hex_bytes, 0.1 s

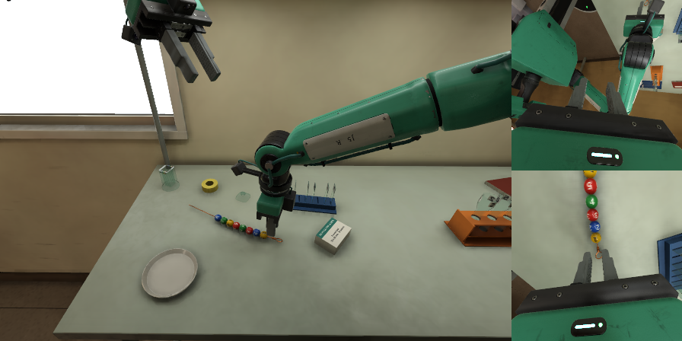R 41 448 402, 0 100 0, 32 0 95, 18. L -82 86 383, 49 69 -53, 62 14 77, 34. Base. Head 1 35. Camera 499, 0 57 82, 100 0 0

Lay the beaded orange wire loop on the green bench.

7C37C3733800800800D54800800800800800800B12800800800800800
